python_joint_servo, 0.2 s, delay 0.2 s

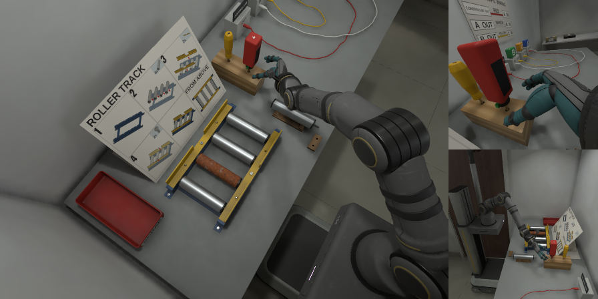R joints 26 53 -10 87 15 -22 66, 599 -358 116, 82 0 -57, 0 -100 0, 72, tips 13 -2 105, 18 82 106, 3 84 105. Torso joints 556. Base. Camera 402 176 813, 19 -30 -94, -84 -54 0
arm.servo_j([0.449, 0.929, -0.183, 1.524, 0.254, -0.385, 1.152])
arm.gripper.move(0.072)
arm.move_thumb(0.013, -0.002, 0.105)
arm.move_index(0.018, 0.082, 0.106)
arm.move_middle(0.003, 0.084, 0.105)
torso.move(0.556)
base.move(0.000, 0.000, 0.000)

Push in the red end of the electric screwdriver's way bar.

arm.servo_j([0.360, 1.030, -0.247, 1.383, 0.395, -0.332, 1.105])
arm.gripper.move(0.075)
arm.move_thumb(0.013, -0.004, 0.104)
arm.move_index(0.018, 0.083, 0.105)
arm.move_middle(0.003, 0.083, 0.105)
